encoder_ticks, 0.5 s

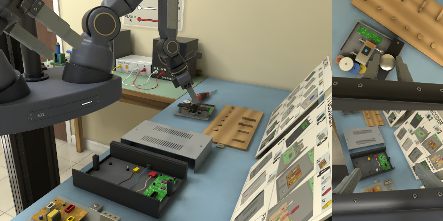R joints -17 5 -23 114 37 54 56, 416 -130 363, 24 70 -67, 95 -3 30, 110. L joints 66 29 7 136 7 -32 155, 261 481 79, 35 37 -86, 74 -68 0, 32. Torso joints 577. Base. Camera 883 -364 454, -62 68 -38, 73 69 4
1860,2110,1792,3347,2465,2665,2683,110,2804,2377,2132,3599,2126,1679,3808,32,577,0,0,2048

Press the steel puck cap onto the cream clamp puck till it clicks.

1860,2110,1792,3347,2465,2665,2683,110,2800,2393,2129,3604,2129,1651,3805,22,577,0,0,2048
